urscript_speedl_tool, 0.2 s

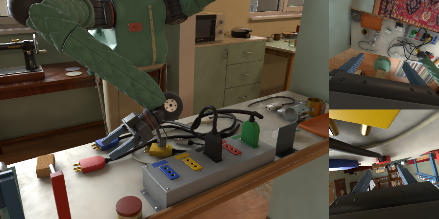R -160 410 698, -81 45 -38, 43 1 -90, 73. L 395 -88 936, 0 100 0, -85 0 -52, 110. Camera 1338, 0 39 92, 100 1 0

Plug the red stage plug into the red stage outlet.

speedl(in_tool([0.013, 0.000, 0.101, 0.00, 0.00, 0.00]), a=5) # right
rq_move(86) # right
speedl(in_tool([0.000, 0.002, 0.000, 0.00, 0.00, 0.00]), a=5) # left
rq_move(0) # left
